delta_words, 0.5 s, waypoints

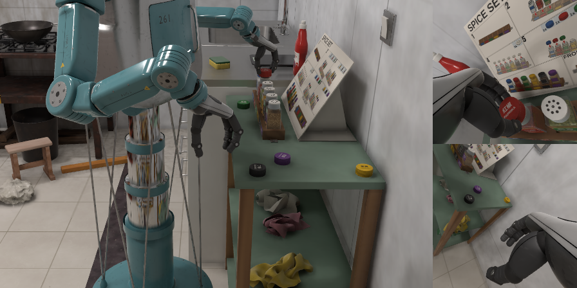R 1 467 1006, 0 100 0, 86 0 51, 54, tips 15 12 124, 21 81 126, 4 81 125. L 190 533 1842, 0 100 0, -86 0 -51, 40, tips 15 -17 124, 22 -72 125, 4 -72 125. Base. Camera 680, 1 41 91, 100 -1 0

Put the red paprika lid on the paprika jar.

R right 0 close 1t500501500i500500500m500500500 L right 2 down 3 near 1 tipaway 0 close 15t501483497i498512498m500506498 B500500499
